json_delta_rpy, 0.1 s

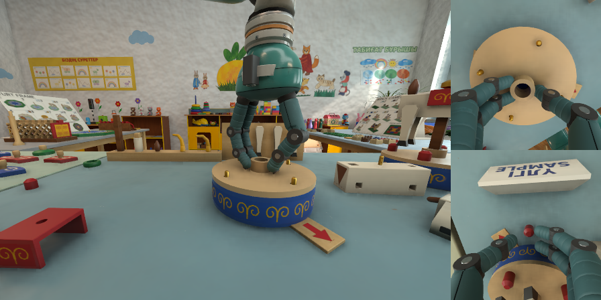R 434 -387 42, 6 -9 -99, -8 99 -9, 22, tips 0 -20 146, 12 19 147, -12 19 147. L 413 -20 64, 1 -1 -100, -63 -77 0, 23, tips 0 18 144, 12 -23 146, -12 -20 146. Base. Head 6 12. Camera 178 10 128, 97 11 -21, 11 -99 0

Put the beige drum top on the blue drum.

{"right": {"position": {"x": 0.0, "y": -0.5, "z": -3.0}}, "left": {"grip": 0.06}}
